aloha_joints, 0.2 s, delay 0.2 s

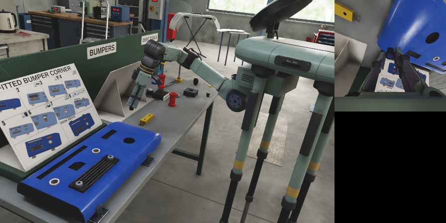R joints 2 109 -71 106 -82 91 -119, 521 429 176, 19 27 -94, -75 66 4, 23. Torso joints 593. Base. Camera -306 1137 626, 60 -69 -41, -72 -69 9
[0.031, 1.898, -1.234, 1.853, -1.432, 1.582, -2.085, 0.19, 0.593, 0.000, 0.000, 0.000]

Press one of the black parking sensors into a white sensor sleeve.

[-0.256, 1.909, -1.326, 1.630, -1.488, 1.520, -2.211, 0.12, 0.593, 0.000, 0.000, 0.000]
